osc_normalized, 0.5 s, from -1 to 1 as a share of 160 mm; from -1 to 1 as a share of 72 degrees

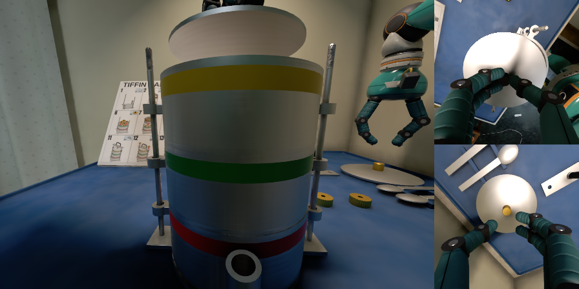R 650 -245 99, 1 1 -100, 26 97 1, 26, tips 0 -22 146, 12 21 147, -12 21 147. L 364 57 237, 0 0 -100, -78 -62 0, 6, tips 0 11 145, 12 -11 146, -12 -13 146. Base. Head 16 11. Camera 189 26 152, 94 28 -18, 28 -96 0

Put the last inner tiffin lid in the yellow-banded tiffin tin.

[0.000, 0.000, 0.000, 0.000, 0.000, 0.000, 0.59, 0.000, 0.000, 0.000, 0.000, 0.000, 0.000, 0.000, 0.000, 0.000, -0.066, -0.031, -0.128, 0.003, -0.001, -0.026, 1.00, 0.000, 0.000, 0.000, 0.000, 0.000, 0.000, 0.000, 0.000, 0.000, 0.000, 0.000, 0.000, 0.000, 0.000]
